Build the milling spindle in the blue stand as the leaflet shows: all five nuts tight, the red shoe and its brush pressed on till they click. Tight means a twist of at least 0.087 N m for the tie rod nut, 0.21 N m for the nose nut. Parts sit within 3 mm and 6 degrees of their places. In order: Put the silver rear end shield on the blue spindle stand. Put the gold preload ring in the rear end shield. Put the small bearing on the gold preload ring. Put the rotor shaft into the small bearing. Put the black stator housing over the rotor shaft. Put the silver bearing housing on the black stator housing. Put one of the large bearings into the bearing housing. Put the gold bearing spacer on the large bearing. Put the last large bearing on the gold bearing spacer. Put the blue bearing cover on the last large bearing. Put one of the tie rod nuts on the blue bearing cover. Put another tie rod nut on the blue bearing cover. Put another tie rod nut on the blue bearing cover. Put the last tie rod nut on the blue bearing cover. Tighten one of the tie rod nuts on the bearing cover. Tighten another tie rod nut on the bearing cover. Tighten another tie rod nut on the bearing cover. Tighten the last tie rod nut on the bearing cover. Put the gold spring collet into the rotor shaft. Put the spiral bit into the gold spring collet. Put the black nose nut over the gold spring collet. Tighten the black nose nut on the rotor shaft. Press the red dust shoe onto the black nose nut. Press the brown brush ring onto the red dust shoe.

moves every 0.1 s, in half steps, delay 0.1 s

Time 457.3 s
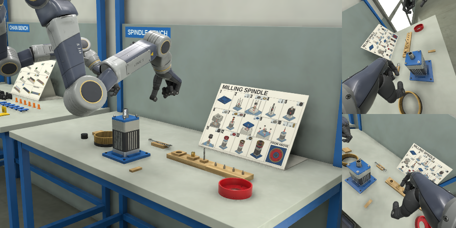C513 R489568596483598510553500585026t516518607i516574608m506544575r490540566l479539560e444550510 L432576666504599488401505514009t518470606i518436608m506457574r490460566l479461559e336541643

R430530571491504488500t501510500i501493500e497508531 L410468551485462501500
R430528571494504489500i501495500e504504535 L408466551485464501500
R430528571494504489500i501497500e515500539 L410466551485464501500
R431528573494504489500t500498500i500498500e524496547 L410466551487464500500
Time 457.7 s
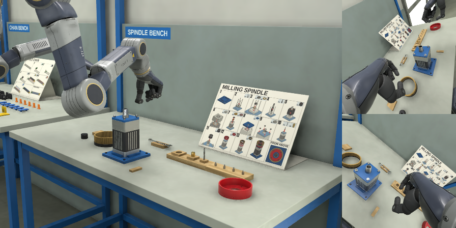C513 R475574612491599505556501583010t517529607i518565608m506544575r490540566l479539560e445551518 L413569678508597479401505485009t518470606i518436608m506457574r490460566l479461559e327543637

R434528569494506489500t500497499i500495499m500500498r500501499l500500499e531492555 L412466550487464500500
R440530563495504491500t501502500i500499500m500499500r500500501l501500500 L415468547487466500500
R449532553497504493500t500501499i500498499m500500499r499500500 L420468543488468502500
R469536531498502494500t500502500i500501500m500500501r500500501l500500501 L438474534490476502500
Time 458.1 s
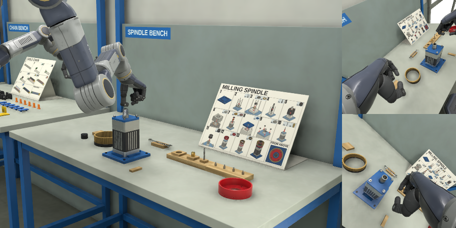C513 R463580625497600500558501582010t517528606i518561608m506544573r490540565l479539559e450550527 L396562687514595474408503462009t518470606i518436608m506457574r490460566l479461559e322543635

R488538509t500502500i500501500 L457482522494484500500e481488505
R497526497 L478490508498490501500
hold
hold
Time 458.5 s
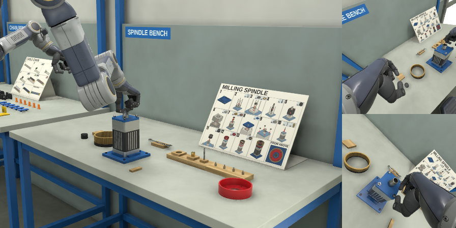C513 R458588629500600499559501581007t518531607i518562608m506544574r490540566l478539560e449550530 L386558693518594471414501449009t518470606i518436608m506457574r490460566l479461559e318541635

hold
hold
hold
L500498496
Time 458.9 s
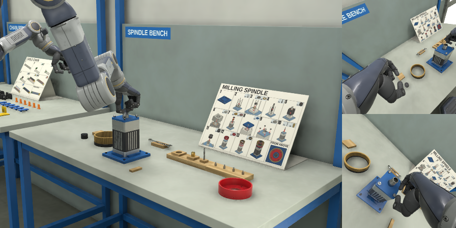C513 R459588629500600499559501581007t518531607i518562608m506544574r490540566l478539560e449550530 L386558693518594471414501449009t518470606i518436608m506457574r490460566l479461559e318541635

R500496496 L502498493
hold
hold
hold
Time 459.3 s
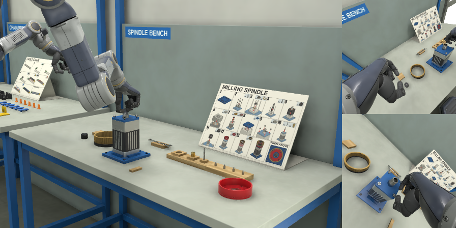C513 R459587629500600499559501581007t518531607i518562608m506544574r490540566l478539560e449550530 L386558693518594471414501449009t518470606i518436608m506457574r490460566l479461559e318542635

hold
R499512496
R498526494
R495530493
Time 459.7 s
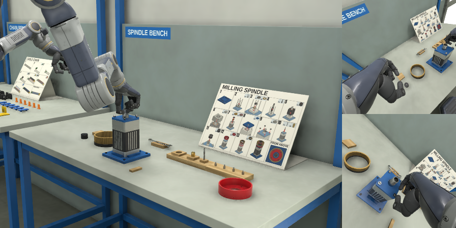C513 R458590629500600499559501581007t518531607i518563608m506544574r490540566l478539560e448550529 L386558693518594471414501449009t518470606i518436608m506457574r490460566l479461559e318542635

R496526495502500499500
R498514494
R500504496
hold
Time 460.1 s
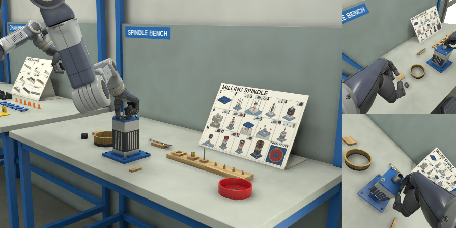C513 R458594629500600500559500581007t518531607i518563608m506544574r490540566l478539560e446551528 L386558693518594471414501449009t518470606i518436608m506457574r490460566l479461559e318542635

Rt500504500i500496500
Ri500495500
Rt500504500
Ri501495500
Rt500497500i501495500
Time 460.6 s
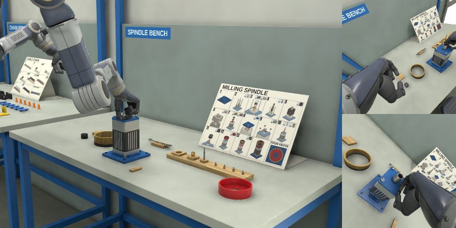C513 R458594629500600500559500581002t518535607i518558608m506544574r490540566l478539560e446551528 L386558693518594471414501449009t518470606i518436608m506457574r490460566l479461559e318542635

Rt500499499i500498499
R499500496t501505496i501495496m500500498r500500498l501500498
Rt501510494i502491493m500500497r500500497l501500497
Ri502492495m500500497
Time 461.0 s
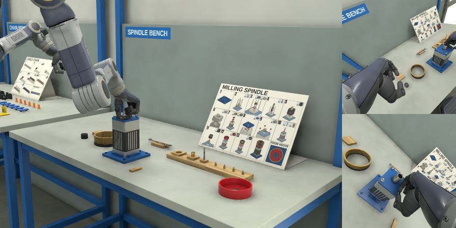C513 R458594629500600500559500581000t518535605i519556607m507544573r490540565l479539559e446551528 L386559693518594471414501449009t518470606i518436608m506457574r490460566l479461559e318542635

Rt501508496i502491495m500500497r500500497l501500497
Rt501509495i501490494m500500497r500500497
Rm500500497l500500498
Rt501511495i502488493m500500497r499500497l500500498
